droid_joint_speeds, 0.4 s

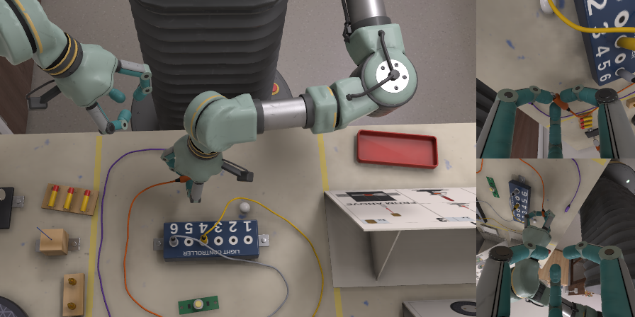R joints 91 49 -70 119 -101 99 51, 417 -128 265, 0 45 -89, -99 15 8, 26, tips 0 -21 132, 18 10 133, -18 10 132. L joints 75 14 -84 98 -133 97 57, 467 -46 58, 2 -22 -98, 100 8 1, 12, tips 0 16 132, 11 -7 131, -11 -7 131. Torso joints 368. Base. Camera 840 8 1055, -38 4 -92, 3 100 3

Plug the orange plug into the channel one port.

[-0.56, -0.07, 0.11, -0.13, 0.00, -0.61, -0.01, 0.82, 0.000, 0.000, 0.000, 0.000, 0.000, 0.000, 0.000, 0.000, 0.000, -0.27, 0.43, 0.43, 0.36, 0.28, -0.45, -0.26, 1.00, 0.000, -0.005, -0.003, -0.004, 0.005, -0.005, 0.004, 0.003, -0.004, 0.000, 0.000, 0.000, 0.000]
